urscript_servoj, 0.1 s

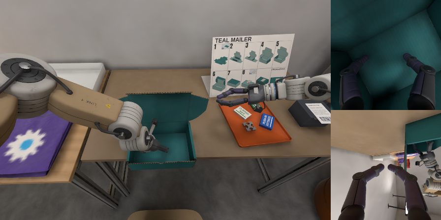R joints 73 51 -91 71 -27 41 -30, 521 -232 167, 29 84 -46, -92 37 10, 7, tips 0 -12 146, 0 12 147. L joints 88 -1 -125 94 -47 -29 -112, 402 36 18, 39 -16 -91, -41 -91 -1, 82, tips 0 50 146, 0 -49 147. Torso joints 535. Base. Head -1 49. Camera 95 -4 601, 65 -1 -76, -2 -100 0
servoj([1.2773, 0.8918, -1.5828, 1.2344, -0.4649, 0.7161, -0.5206]) # right
rq_move(240) # right
set_thumb([0.000, -0.012, 0.146]) # right
set_index([0.000, 0.012, 0.147]) # right
servoj([1.5285, -0.0201, -2.1778, 1.6478, -0.8170, -0.5136, -1.9553]) # left
rq_move(89) # left
set_thumb([0.000, 0.050, 0.146]) # left
set_index([0.000, -0.049, 0.147]) # left
set_torso([0.535])
set_base([0.000, 0.000, 0.0000])
set_head([-0.0222, 0.8613])

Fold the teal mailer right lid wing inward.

servoj([1.2757, 0.8529, -1.5692, 1.2354, -0.4663, 0.6771, -0.4932]) # right
rq_move(255) # right
set_thumb([0.000, -0.007, 0.146]) # right
set_index([0.000, 0.007, 0.147]) # right
servoj([1.5127, -0.0202, -2.1888, 1.6303, -0.7972, -0.5074, -1.9761]) # left
rq_move(119) # left
set_thumb([0.000, 0.047, 0.146]) # left
set_index([0.000, -0.043, 0.148]) # left
set_base([0.000, 0.000, -0.0002])
